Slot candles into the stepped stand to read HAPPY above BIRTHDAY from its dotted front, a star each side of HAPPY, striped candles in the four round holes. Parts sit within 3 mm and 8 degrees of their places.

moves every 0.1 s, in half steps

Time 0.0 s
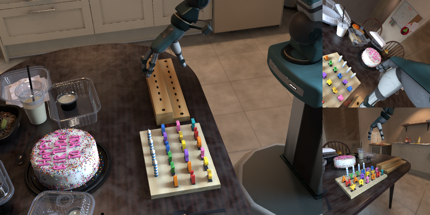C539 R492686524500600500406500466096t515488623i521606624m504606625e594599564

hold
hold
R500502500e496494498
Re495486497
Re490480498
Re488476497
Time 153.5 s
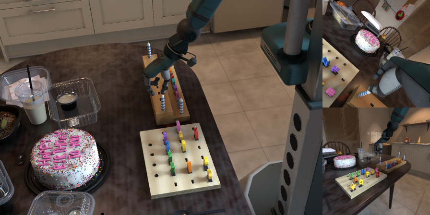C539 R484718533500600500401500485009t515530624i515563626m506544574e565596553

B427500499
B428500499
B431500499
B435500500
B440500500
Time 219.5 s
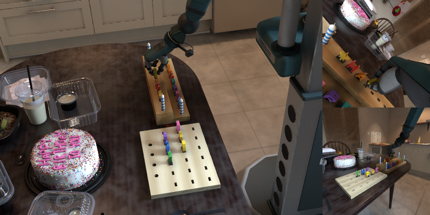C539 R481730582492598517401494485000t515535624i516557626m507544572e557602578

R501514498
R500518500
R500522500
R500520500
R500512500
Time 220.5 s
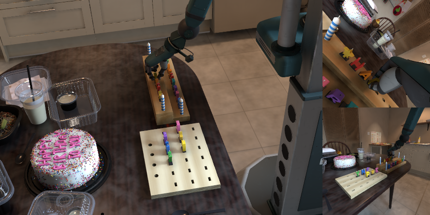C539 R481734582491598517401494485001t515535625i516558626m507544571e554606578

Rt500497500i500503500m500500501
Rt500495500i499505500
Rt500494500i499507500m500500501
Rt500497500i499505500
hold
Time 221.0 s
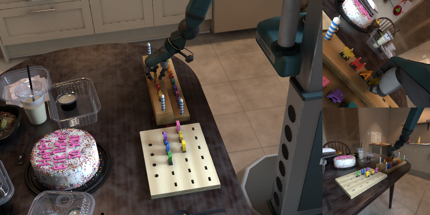C539 R481735582491598517401494485009t515529625i515564626m507544573e554606578

Rm500500501
hold
R502496501
R502474501i500500499
R501446498500500500500
R508426484498500499500
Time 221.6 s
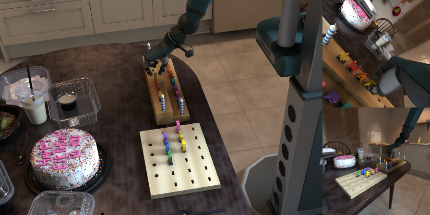C539 R481727581491598516401494485009t515529625i515564625m507544574e557602578

R516424466495500497500
R527448438489500495500
R537480416486500493500
R541498402484500492500
R541500402485500491500
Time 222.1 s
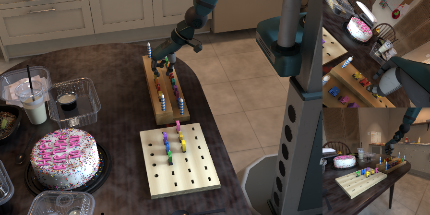C539 R489719562496600506401497485009t515529625i515564625m507544574e566593571

R536500413486498491500
R528500431490498493500
R517500459
hold
hold
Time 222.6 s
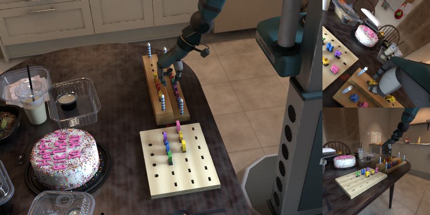C539 R495719551500600500401500484009t515529625i515564625m507544574e568591566

hold
hold
hold
B493500500
B480500500
B466500500
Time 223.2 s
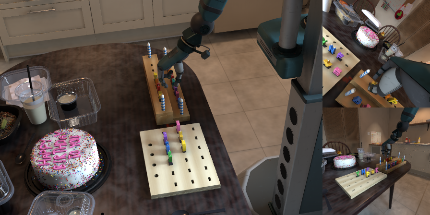C539 R495719546500600500401500484009t515529625i515564625m507544574e568591562

R501500494 B454500500
B444500499
B438500499
B436500499
B437500500
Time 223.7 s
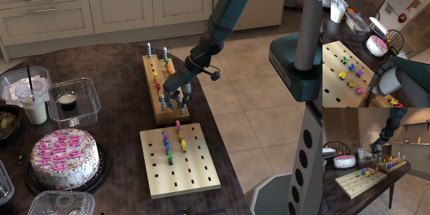C539 R500719516500600500401500484009t515529625i515564625m507544574e573591534

B442500500
B450500500
B461500499
B474500500
hold
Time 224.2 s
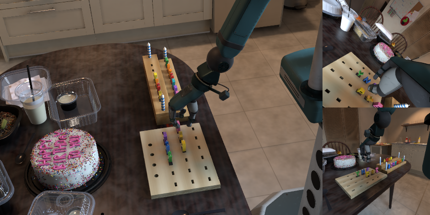C539 R504719496500600500401500485009t515529625i515564625m507544574e577591511

hold
hold
hold
hold
hold
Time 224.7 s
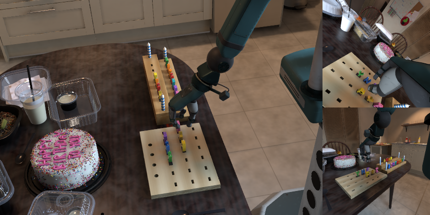C539 R504719496500600500401500484009t515529625i515564625m507544574e577591511

hold
R501524503
R500552504
R499580506502500501500
R499592506
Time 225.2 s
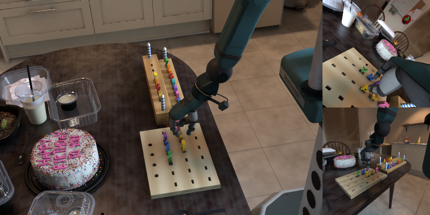C539 R504731497500600501401500484009t515529625i515564625m507544574e571597510

R503586504
R502568501
R502540501
R500518500
hold
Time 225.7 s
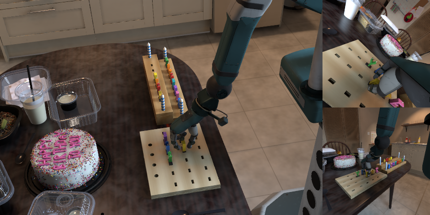C539 R504743497500600501401500484009t515529625i515564625m507544574e562608509

hold
hold
R503500504t500506500i500497501
R504500506
Rt500506500i500496500
Rt501506500i501493500
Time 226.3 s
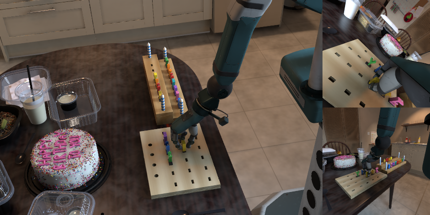C539 R504743498500600501401500485004t515534625i515562626m507544574e562608509

Rt500505500
R500496500t500505500i501494500
R500484500t500502499i500497499
R500464500m500500498
R500438500
